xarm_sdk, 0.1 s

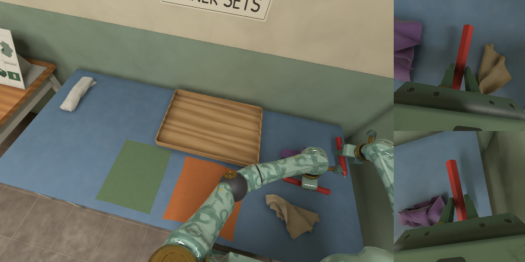R 684 -361 84, 41 0 -91, 1 -100 0, 24. L 489 -190 89, -1 -35 -93, -100 7 -2, 24. Base. Camera 129 229 874, 52 9 -85, 25 -97 5
right.set_servo_cartesian([684.3, -360.9, 84.5, 179.7, -24.1, 0.9])
right.set_gripper_position(187)
left.set_servo_cartesian([488.9, -189.8, 88.6, -179.0, -20.8, -94.1])
left.set_gripper_position(187)
base.move(0.0, 0.0, 0.0)

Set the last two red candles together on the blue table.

right.set_servo_cartesian([671.6, -346.0, 107.7, 180.0, -24.1, 0.8])
right.set_gripper_position(160)
left.set_servo_cartesian([491.5, -169.2, 111.0, -179.2, -20.7, -94.2])
left.set_gripper_position(158)
base.move(0.0, -0.3, 0.0)
